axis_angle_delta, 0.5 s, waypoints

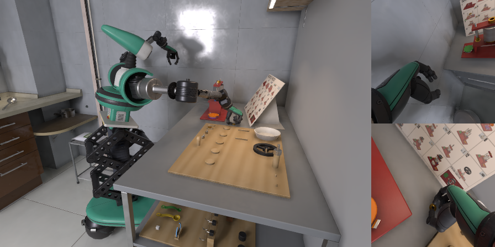R 606 -348 -4, 0 0 -100, 97 -25 0, 7, tips 18 30 107, 18 61 108, 7 44 66, -10 40 59, -21 41 53. L 467 240 329, 6 0 -100, -100 0 -6, 28, tips 16 -25 124, 24 -68 126, 6 -68 125, -10 -40 66, -22 -39 59. Base. Camera -197 -1273 447, 43 84 -35, 89 -45 0

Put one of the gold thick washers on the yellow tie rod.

right position: 0.1 0.2 2.7; gripper: 0.0; thumb: 0.0 0.2 -0.2; index: 0.1 -0.5 -0.3; middle: 0.0 0.1 -0.1; ring: -0.1 0.2 -0.1; little: 0.0 0.0 0.0
left position: 0.1 0.0 0.0; gripper: 2.8; thumb: 0.0 0.0 0.0; index: 0.0 0.0 0.0; middle: 0.0 0.0 0.0; ring: 0.0 0.0 0.0; little: 0.0 0.0 0.0
base: 0.0 0.0 0.0
